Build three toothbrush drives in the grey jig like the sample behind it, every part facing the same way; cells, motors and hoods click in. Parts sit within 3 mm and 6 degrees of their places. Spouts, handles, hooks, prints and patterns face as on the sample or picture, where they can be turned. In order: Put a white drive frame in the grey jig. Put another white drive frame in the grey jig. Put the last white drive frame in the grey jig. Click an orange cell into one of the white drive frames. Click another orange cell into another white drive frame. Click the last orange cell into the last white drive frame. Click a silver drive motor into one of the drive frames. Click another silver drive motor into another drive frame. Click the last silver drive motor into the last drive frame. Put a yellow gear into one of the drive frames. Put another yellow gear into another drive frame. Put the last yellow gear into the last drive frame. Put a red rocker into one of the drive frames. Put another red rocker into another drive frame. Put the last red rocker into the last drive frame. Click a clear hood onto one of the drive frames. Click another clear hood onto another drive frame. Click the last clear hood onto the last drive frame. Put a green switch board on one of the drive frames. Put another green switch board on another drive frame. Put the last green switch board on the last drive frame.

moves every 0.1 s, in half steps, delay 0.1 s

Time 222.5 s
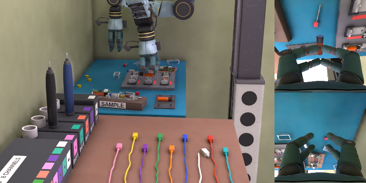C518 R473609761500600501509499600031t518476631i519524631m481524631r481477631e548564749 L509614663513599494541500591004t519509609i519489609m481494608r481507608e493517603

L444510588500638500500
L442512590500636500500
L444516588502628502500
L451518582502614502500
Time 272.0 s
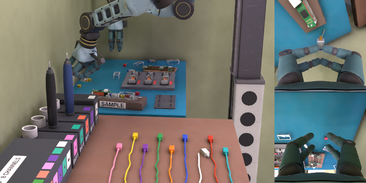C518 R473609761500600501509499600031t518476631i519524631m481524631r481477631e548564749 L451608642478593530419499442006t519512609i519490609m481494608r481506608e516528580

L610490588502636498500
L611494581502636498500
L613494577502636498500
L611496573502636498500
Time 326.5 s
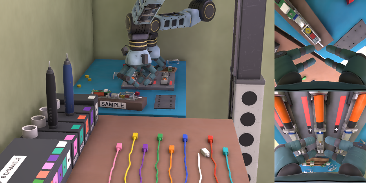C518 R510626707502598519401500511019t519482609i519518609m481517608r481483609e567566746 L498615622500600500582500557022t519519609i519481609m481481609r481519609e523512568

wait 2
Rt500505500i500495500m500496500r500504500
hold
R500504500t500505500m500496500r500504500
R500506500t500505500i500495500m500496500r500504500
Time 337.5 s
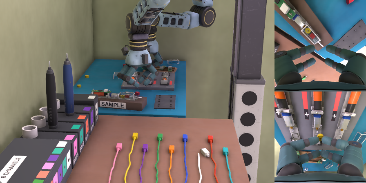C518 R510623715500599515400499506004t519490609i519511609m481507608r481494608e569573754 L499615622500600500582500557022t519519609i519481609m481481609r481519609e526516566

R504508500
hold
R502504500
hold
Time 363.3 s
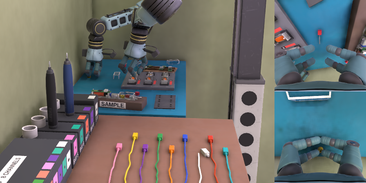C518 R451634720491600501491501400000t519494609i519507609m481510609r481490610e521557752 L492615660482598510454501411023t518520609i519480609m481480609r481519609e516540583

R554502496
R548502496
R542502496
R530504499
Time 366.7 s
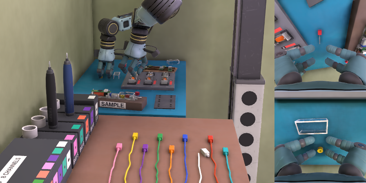C518 R463634718492600501491500400023t519481609i519520609m481519609r481481609e530562759 L492615660482598510454501411023t518520609i519480609m481480609r481519609e516540583

R484478505500514504500
R466454509500528508500
R454442512502538510500
R456454512502536510500
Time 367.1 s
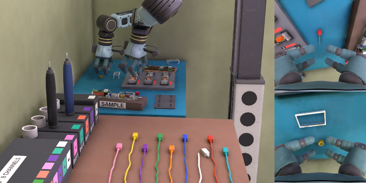C518 R459628719489599502480500402023t519481609i519520609m481520609r481481609e529562759 L492615661482598510454501411023t518520609i519480609m481480609r481519609e516540583

R468480507502528508500
R484502505
R494510502
hold
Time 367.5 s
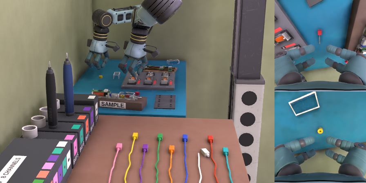C518 R454625721486599506465500406023t519481609i519520609m481520609r481481609e527561757 L492615660482598510454501411023t518520609i519480609m481480609r481519609e516540583

R502506500
hold
hold
hold
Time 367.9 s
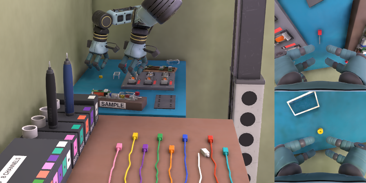C518 R454625721485599506465500406023t519481609i519520609m481520609r481481609e526561757 L492615660482598510454501411023t518520609i519480609m481480609r481519609e516540583

R502510500
R502520500
R502532500498502500500
R502536500
R502532500
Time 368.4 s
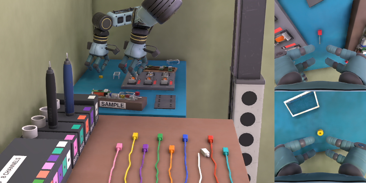C518 R454629721486599505465500406023t519481609i519520609m481520609r481481609e526561756 L492615660482598510454501411023t518520609i519480609m481480609r481519609e516540583

R502524500
hold
hold
hold
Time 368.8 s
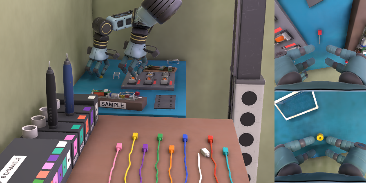C518 R454633721486599505465500407023t519481609i519520609m481520609r481481609e526561755 L492615660482598510454501411023t518520609i519480609m481480609r481519609e516540583

Rt500505500i500495500m500495500r500505500
hold
Rt500505500i500495500m500495500r500505500
Rt500505500i500495500m500495500r500505500
Rt500505500i500495500m500495500r500505500
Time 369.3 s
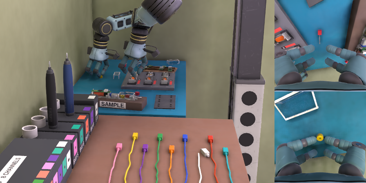C518 R454633721486599505465499406014t519485609i519516609m481515609r481485609e526561755 L492615660482598510454501411023t518520609i519480609m481480609r481519609e516540583

Rt500505500i500495500m500495500r500505500
Rt500505500i500495500m500495500r500505500
Rt500499500i500500499m500495500r500505500
Rt500499499i500500499m500495500r500505500
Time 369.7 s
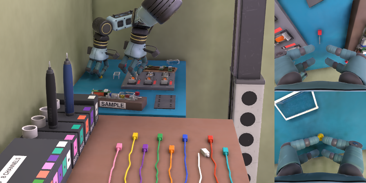C518 R454632721486599505465499406005t519491610i519512610m481509609r481491609e526561755 L492615660482598510454501411023t518520609i519480609m481480609r481519609e516540583

Rt500502498i500497498m500499499r500501499
Rt500504498i500495497m500498497r500502497
hold
hold
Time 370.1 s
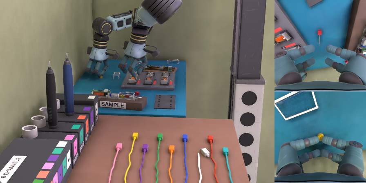C518 R454633721486599505465499406004t519491609i519511609m481507609r481493609e526561755 L492615660482598510454501411023t518520609i519480609m481480609r481519609e516540583

hold
R508492500502504500500
R520480499502510500500
R550456498502526500500
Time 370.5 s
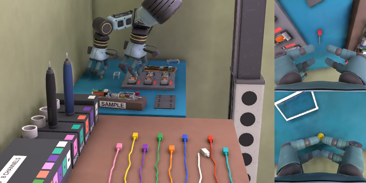C518 R454632720486599506464500407004t519491609i519511609m481507608r481494608e527561755 L492615660482598510454501411023t518520609i519480609m481480609r481519609e516540583

R584438495500542500500
R624438491500564500500
R654454490500578500500
R672474487500588500500
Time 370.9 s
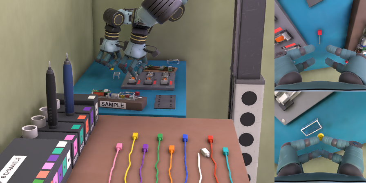C518 R470622719487599509440500420004t519491609i519511609m481507608r481494608e536565760 L492615661482598510454501411023t518520609i519480609m481480609r481519609e516540583

R678490485502592500500
R679504481502592498500
R679512481500592498500
R667518479500586498500
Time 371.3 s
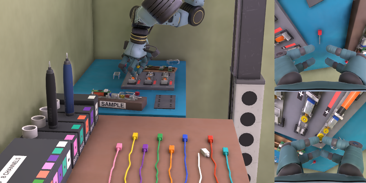C518 R500620717493599514407499463004t519491609i519512609m481507608r481494608e557571760 L492615661482598510454501411023t518520609i519480609m481480609r481519609e516540583

R649520480500576498500
R611520483502556498500
R572518491502536500500
R536516497
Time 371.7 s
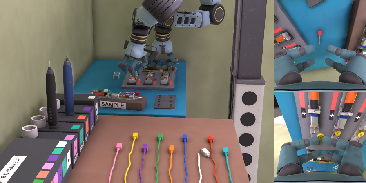C518 R524623714500599516400499505004t519491609i519512609m481507608r481494608e579571757 L492615660482598510454501411023t518520609i519480609m481480609r481519609e516540583

R514512499
R504508500500502498500
R502506500
hold
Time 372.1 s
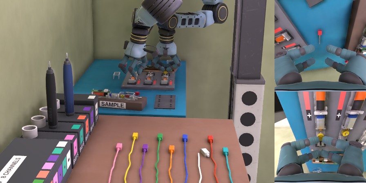C518 R527625713501599516400500510004t519491609i519512609m481507608r481494608e583570756 L492615661482598510454501411023t518520609i519480609m481480609r481519609e516540583

hold
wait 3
R500504500
R500508500
R500512500
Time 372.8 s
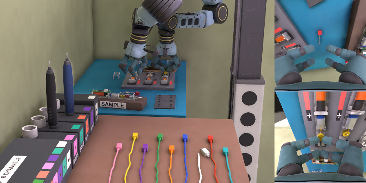C518 R527625713502599516400500510004t519491609i519512609m481507608r481494608e583570756 L492615660482598510454501411023t518520609i519480609m481480609r481519609e516540583

R500516500
R500516500
R500516500
R502514502
